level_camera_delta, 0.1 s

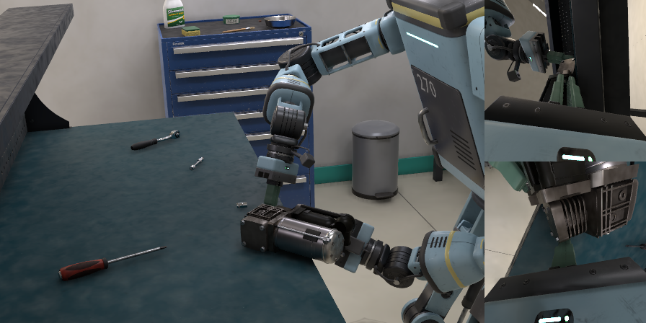R 26 660 1465, -26 91 -33, -52 -42 -74, 0. L 127 689 1427, -89 -37 27, -45 80 -38, 9. Base. Camera 697, -2 34 94, 100 5 0

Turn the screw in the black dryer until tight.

R501500499 L500501499460484512491 B500500500
